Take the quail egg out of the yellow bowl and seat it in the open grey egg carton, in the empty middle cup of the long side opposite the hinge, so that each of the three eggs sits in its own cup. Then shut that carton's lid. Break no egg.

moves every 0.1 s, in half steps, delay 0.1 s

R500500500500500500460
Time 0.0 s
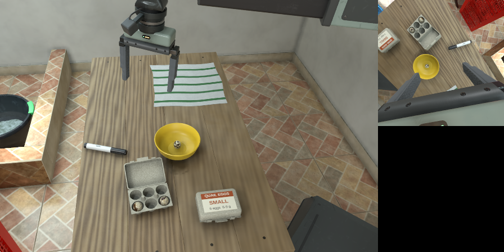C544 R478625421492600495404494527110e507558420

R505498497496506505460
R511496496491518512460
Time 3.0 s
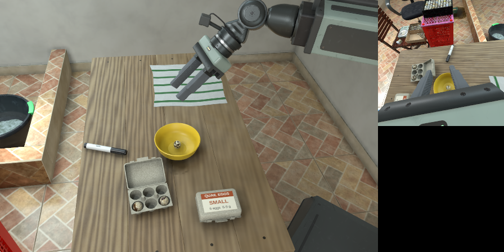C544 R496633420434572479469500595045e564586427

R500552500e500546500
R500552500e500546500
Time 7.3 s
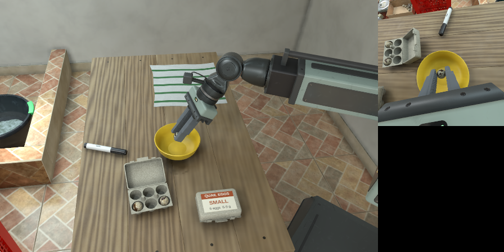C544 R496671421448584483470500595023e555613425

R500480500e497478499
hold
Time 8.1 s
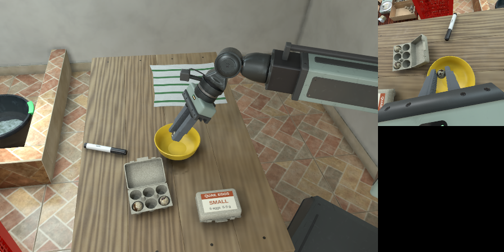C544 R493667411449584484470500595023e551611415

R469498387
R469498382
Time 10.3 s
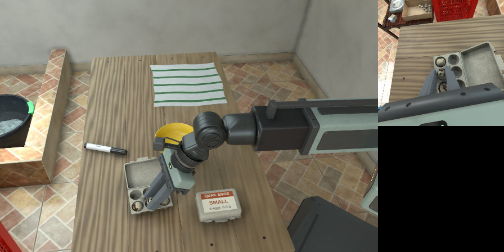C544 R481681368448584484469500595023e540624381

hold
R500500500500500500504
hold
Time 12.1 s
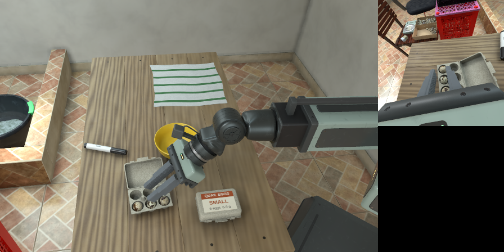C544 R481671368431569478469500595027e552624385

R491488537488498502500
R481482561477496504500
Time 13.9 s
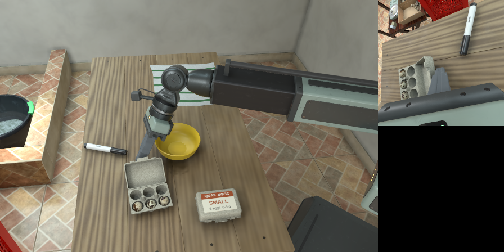C544 R471680402461584461476531592000e521624423

R503470489485500515500
R504466486484500516500
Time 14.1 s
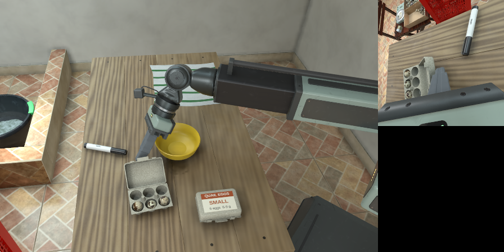C544 R471678401458580457474534590000e525624424

R506464483484500516500
R509464475484500516500
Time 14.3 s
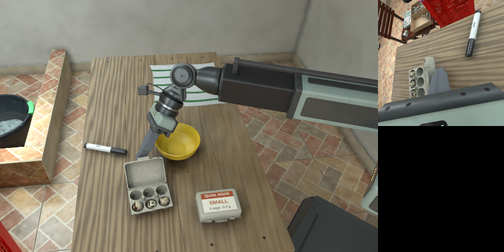C544 R471674399453575453472538588000e528624425

R509462467484500516500
R510466460486500512500
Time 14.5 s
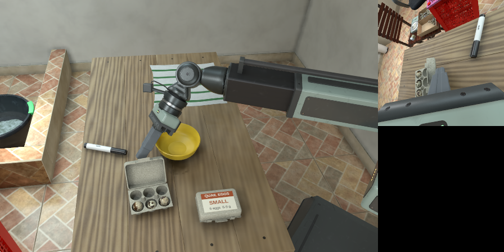C544 R472671397449569449470541586000e532624424

R512472456488500511500
R514480451
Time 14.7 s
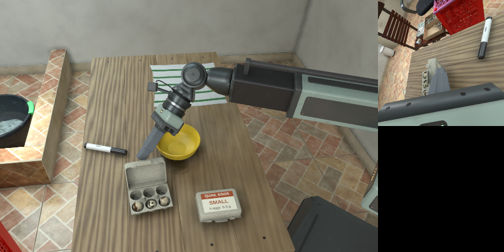C544 R473668392446564446468544584000e535624422

R516490450
R513502449
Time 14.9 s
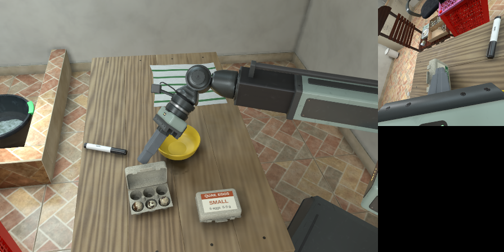C544 R475666387445562445467545583000e537624418

R514510451503500496500
R513518454508500493500
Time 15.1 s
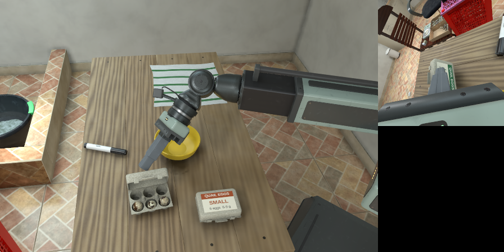C544 R476666382445562445467545583000e538625413

R512522456510500490500
R510524465510500490500
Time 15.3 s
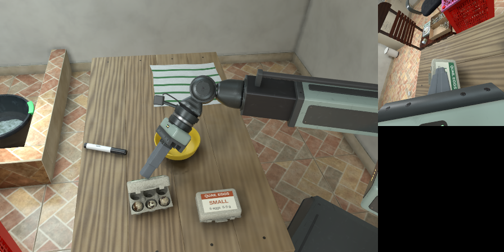C544 R477668377447566447469543585000e538624408

R507526471510500490500
R508522477509500491500
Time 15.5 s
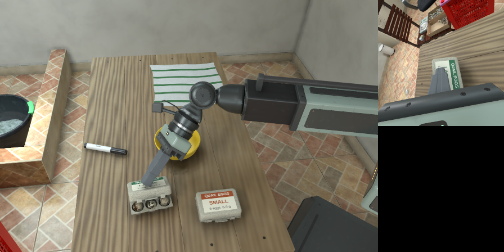C544 R478671374449570449470541586000e537624404

R505518484507500492500
R502510492504498495500
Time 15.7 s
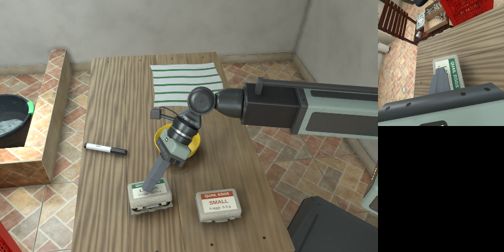C544 R479673371451573452472539588000e536624401

hold
hold
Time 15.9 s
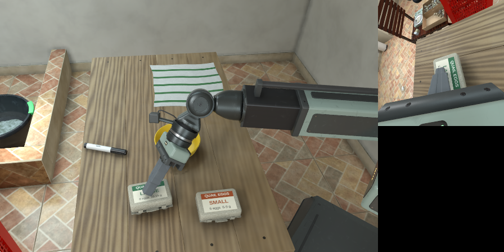C544 R479674371453574452472538588000e536624400

R500500500
hold
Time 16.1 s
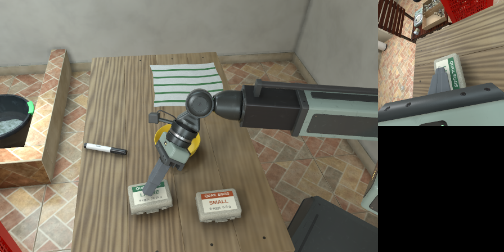C544 R479674371453574452472538588000e536624401

hold
R504488500494500506540
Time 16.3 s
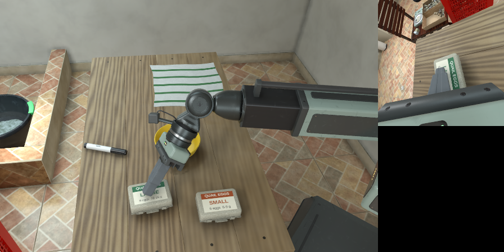C544 R479674371453574452472538588000e536624400

R512474500490502510540
R532462505484500516540
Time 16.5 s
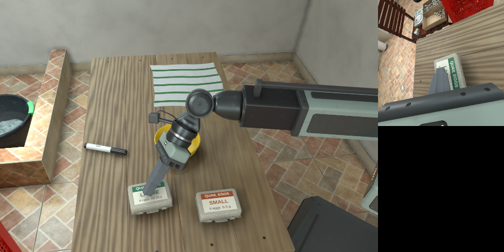C544 R479672371451572451471540587000e538624402

R554458507482500517540
R569462509485500515540
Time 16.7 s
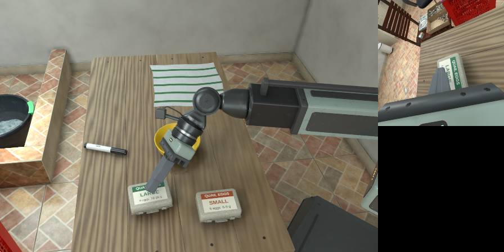C544 R483669371447566447468543585003e546624405

R572472510488500511527
R561482507492500507500
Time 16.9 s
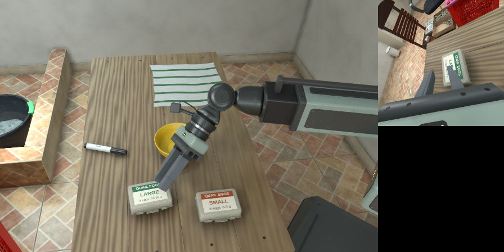C544 R491665372444561444467545583045e556624407

R542490506496498505500
R522496502
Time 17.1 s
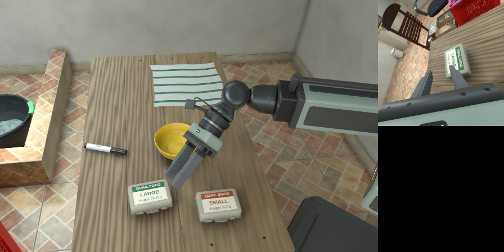C544 R497663373442558443466547582045e561624408

hold
hold
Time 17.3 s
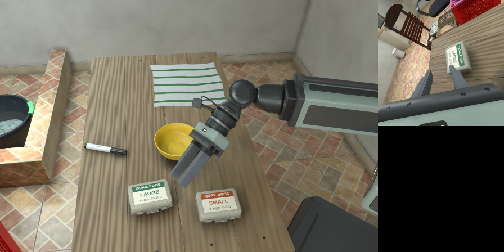C544 R499663373442558442465546581045e562624408

hold
hold
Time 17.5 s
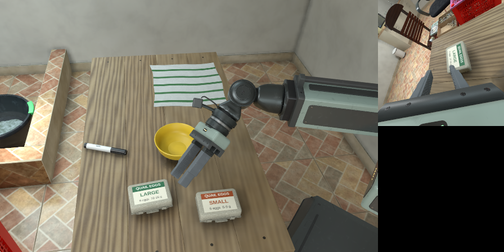C544 R499663373443558442465546581045e562624408

hold
hold
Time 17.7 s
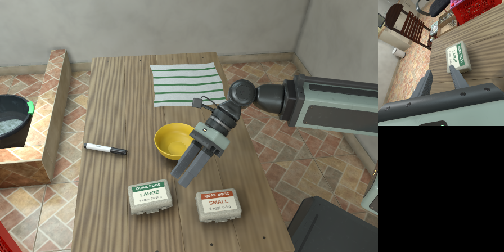C544 R499663373443558442465547581045e562624408

hold
hold
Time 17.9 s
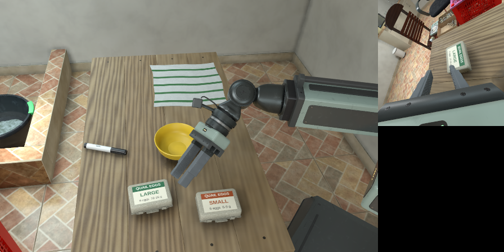C544 R499663373443558442465547581045e562624408

hold
hold
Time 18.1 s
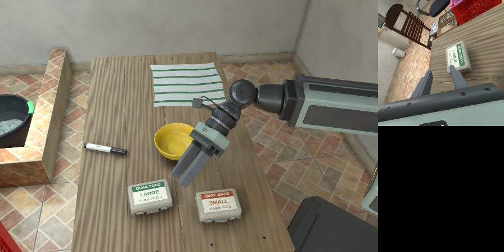C544 R499663373443558442465547581045e562624408

done
